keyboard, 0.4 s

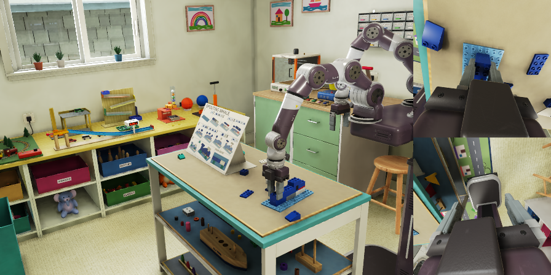R 660 566 1835, 0 100 0, 85 0 53, 94. L 236 672 1308, 0 100 0, -65 0 76, 30. Base. Camera 731, -2 31 95, 100 5 0

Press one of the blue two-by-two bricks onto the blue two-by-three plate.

L> a1 r8 z15
